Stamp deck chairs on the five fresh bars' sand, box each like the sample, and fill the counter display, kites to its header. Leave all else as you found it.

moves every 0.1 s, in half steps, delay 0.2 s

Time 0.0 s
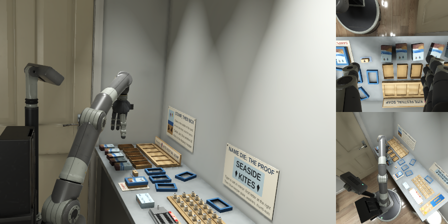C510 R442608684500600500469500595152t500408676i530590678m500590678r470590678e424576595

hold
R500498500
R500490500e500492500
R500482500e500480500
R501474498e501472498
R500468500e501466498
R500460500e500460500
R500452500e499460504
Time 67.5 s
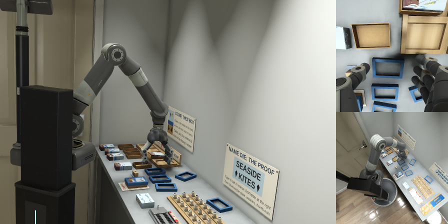C510 R495645677501600501593499536109t500433676i530565678m500565679r470565678e435504642

hold
hold
hold
R501512502
R501524504501500498500
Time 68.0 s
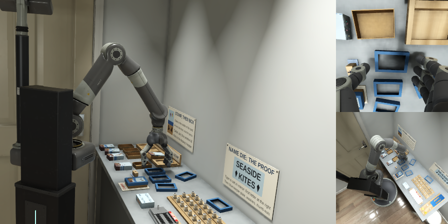C510 R495646671501600501594499535109t500433676i530565678m500565679r470565678e435503640

R499532502
R498534499500500500500
R500528500
R500522500t500506500i500497500m500497500r500496500
R500514500t500507500i500489500m500489500r500488500
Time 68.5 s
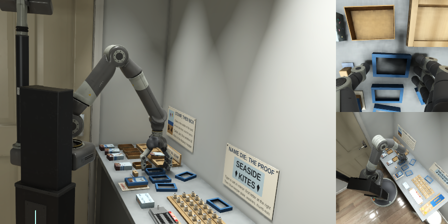C510 R495652672502600500594498535109t500433676i530565678m500565679r470565678e439506643

Rt500511500i500489500r500489500
Rt500502500i500501500m500501500r500501500
R502504501t500505500i500503500m500504500r500503500
Rt500507500i500502500m500503500r500501500
Ri500499500m500501500
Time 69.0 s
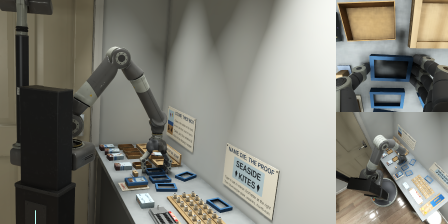C510 R495655672501600500594499535098t500436676i530558678m500558679r470557678e441507644

Rt500508500i500497500m500497500r500496500
Ri500496500
hold
R500502500m500497500
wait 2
R500490500
R499476502
R499452510
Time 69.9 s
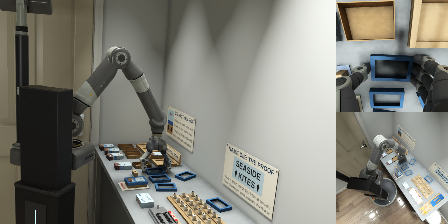C510 R495655672501600500594499535097t500439676i530559678m500559678r470559678e441508644

R500434523e469476483
R501432552499498504500e476486498
R502440579498498506500e487500519
R501460604496496507500e504514538
R500482614496496507500
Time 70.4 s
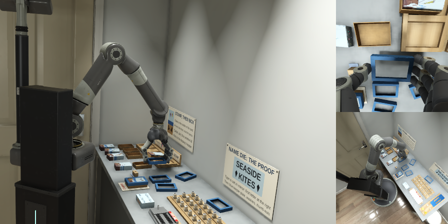C510 R495641680500600500593500536097t500439676i530559678m500559678r470559678e434503642

R502500616498498508500
R500510614498498506500
R498514599498496506500
R499514582499498504500
R501510556499498502500
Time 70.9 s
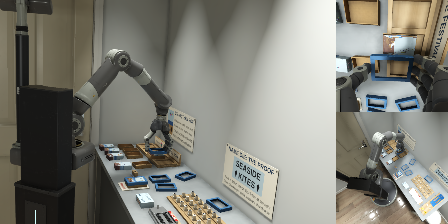C510 R495638711494600497592507539097t500439676i530559678m500559678r470559678e439511656

R500506531
R498502514502500501500
hold
hold
hold
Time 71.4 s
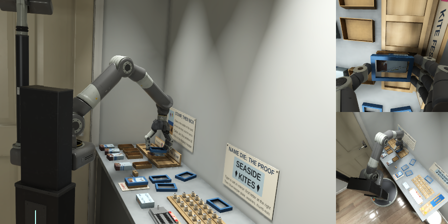C510 R494640722492600496591509539097t500439676i530559678m500559678r470559678e442518664

R499506496507500498500
R496510493514500495500
R498512493
R499512498
R501516502
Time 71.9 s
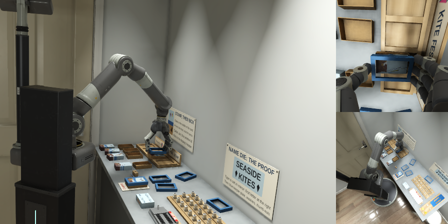C510 R494641721494600502592505540097t500439676i530559678m500559678r470559678e442517662

R500516500
R499512498
R500510500
hold
R501502502
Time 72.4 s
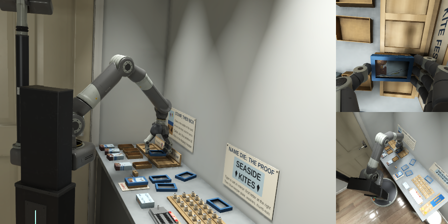C510 R494645721494600502592505540097t500439676i530559678m500559678r470559678e443518662

R503502503
R503502503
R503506503496500501500
R501508502491500502500t500505500
R499512502491498502500t500502500i500499500m500499500r500499500
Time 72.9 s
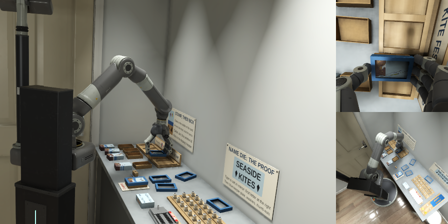C510 R495646722493600502592505540097t500439676i530559678m500559678r470559678e444518663

R498510501494498500500t500499500i500501500m500501500r500501500
R498504499t500498500i500502500m500502500r500502500
Rt500497500i500504500m500504500r500504500
R500502500t500496500i500504500m500504500r500504500
hold
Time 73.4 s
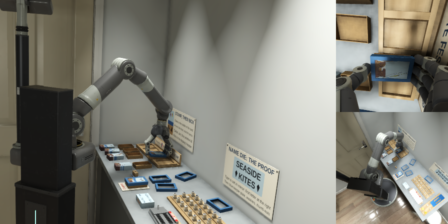C510 R494648722492600496591509540100t500437676i530561678m500561678r470560678e444521666

Rr500502500
R500496500501500498500
R497482497510502480500t500499500
R495466497519502460500
R491456495522502450500
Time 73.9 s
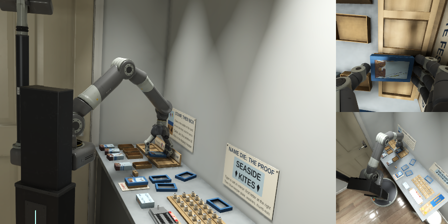C510 R495648722495600497591506540106t500434676i530564678m500564678r470564678e444521666

R496460499519500451500
R505478503514500464500
R511490507510500480500
R515498506
R517502507
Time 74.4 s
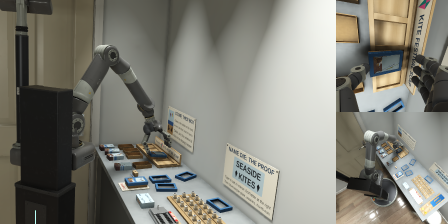C510 R495639722532594514586465537107t500433676i530564678m500564678r470564678e424506661

R515504506
R511504505
R508504502
R508504502
hold
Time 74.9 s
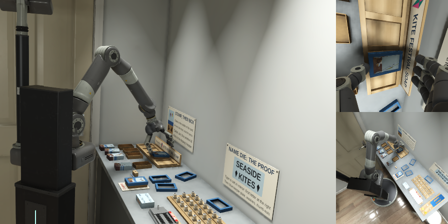C510 R499639724534593515586463536107t500433676i530564678m500564678r470564678e424507663

hold
R500500500
hold
R500500500
R498492499
R492484500t500501500
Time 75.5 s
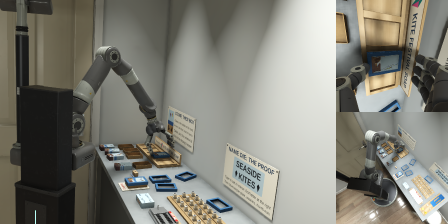C510 R500640724534593515585463536107t500433676i530564678m500564678r470564678e425508663

R471484499499498504500
R448488494496498507500
R422492491495496511500
R401496492494494515500t500504500i500496500m500496500r500496500
R391500489491496516500t500505500i500495500r500495500
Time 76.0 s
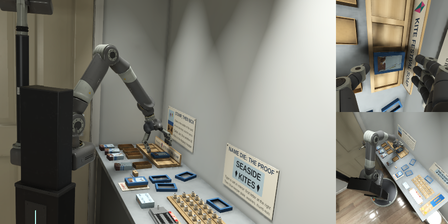C510 R494637723531594514586466537107t500434676i530564678m500564678r470564678e422505661

R387506488491496516500m500495500r500495500
R385512490491494516500t500501500i500501500m500501500r500501500
R385516490491494516500t500501501i500499500m500499500r500499500e484492490
R387520488491494518500t500501500i500498500m500498500
R392526487491496518500t500501500i500498500m500498500
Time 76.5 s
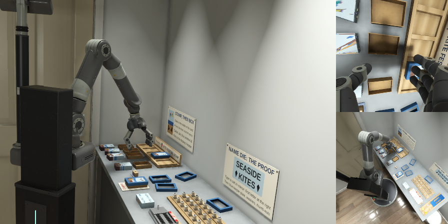C510 R464638721518598509588480544099t500438676i530560678m500560678r470560678e413500656

R405528491492496514500t500505500i500497500m500497500r500496500
R423526494493496511500t500501500i500499500m500499500r500499500
R448520494495498509500t500504500i500498500m500498500r500498500
R470514496t500499500i500501500m500501500r500501500
R488506499499500504500
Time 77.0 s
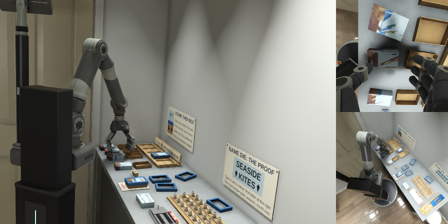C510 R436644718505600502587495548095t500440676i530558678m500558678r470557678e410500657

Ri500501500m500501500
hold
R500500500
hold
R498508499500498500500
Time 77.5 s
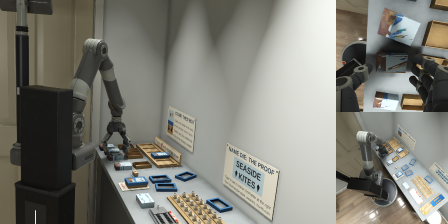C510 R432646717502600501587498549095t500440676i530558678m500558678r470558678e410500658

R498516499
R498520499
R500520500
R500522500
R500520500t500504500i500496500m500496500r500496500
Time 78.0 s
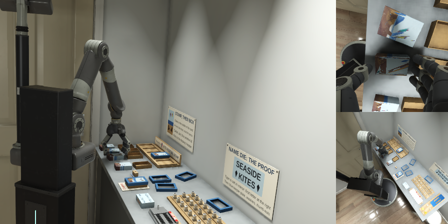C510 R431649717502600501587498549095t500440676i530558678m500558678r470558678e411501660

R500514500t500505500
R500506500t500504500i500499500m500499500r500498500
R500502500t500501500i500497500m500497500r500497500
Rt500507500i500495500m500495500r500495500
Rt500498500
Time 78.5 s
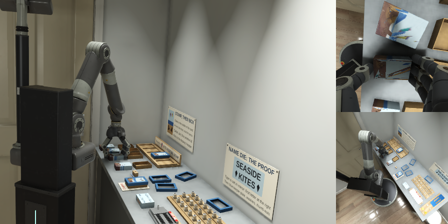C510 R431653717502600501587498549089t500443676i530555678m500555678r470555678e412503663

Rt500501500i500500499m500500499r500499500
Rt500504500i500499500m500499500r500499500
Rt500509500i500499500m500499500r500498500
Rt500509500i500497500m500497500r500497500
Ri500496500m500496500
R500498500t500508500i500495500m500495500r500495500
R502486501
R504472501
R519454507500502500500
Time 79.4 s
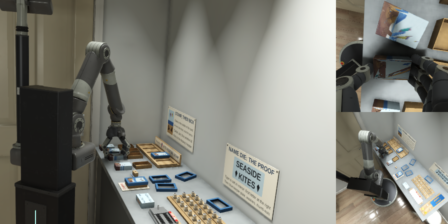C510 R431653717502600501587498549086t500444676i530554678m500554678r470553678e412503663

R537444516500506500500
R568456531500510500500
R593476539500512500500
R597496541500512500500
R585508537500512500500
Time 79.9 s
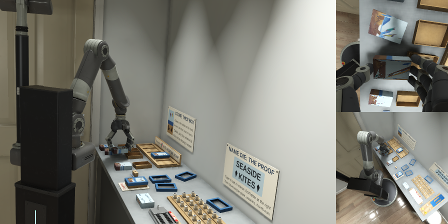C510 R440642721502600501589498546086t500444676i530553678m500553678r470553678e412501658

R557510526500508500500
R535506516501504498500
R515500506501502498500
R502500501
hold
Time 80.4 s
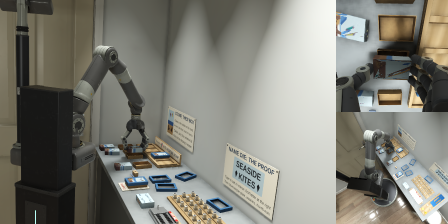C510 R460643730501600500593499537086t500444676i530553678m500553678r470553678e422508665

hold
R498502501
R495506505
R494510507502498501500
R497510505
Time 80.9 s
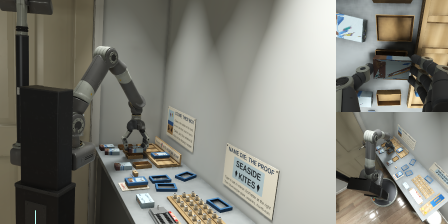C510 R460644730502600500593498537086t500444676i530553678m500553678r470553678e422508666

R499512502
R499512502
R500514500
R498516499
R498516499
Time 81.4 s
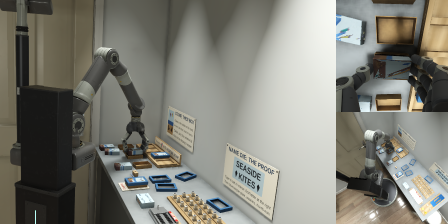C510 R459647731501600501592498538086t500444676i530553678m500553678r470553678e423509668

R496514499
R493510496
R491506495t500506500i500497500m500497500r500496500
R493502496t500502500i500499500m500499500r500499500
R497502497t500499500i500501500m500501500r500501500
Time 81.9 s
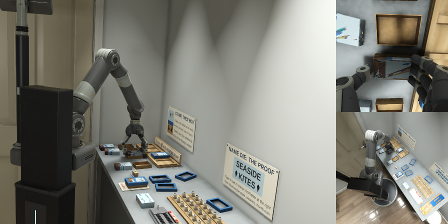C510 R458651731501600501592498538086t500444676i530553678m500554678r470553678e423511669

Rt500498500i500502500m500502500r500502500
Rt500497500i500504500m500504500r500503500
Rt500496500i500505500m500505500r500505500
Rt500493500i500507500m500507500r500508500
Rr500506500
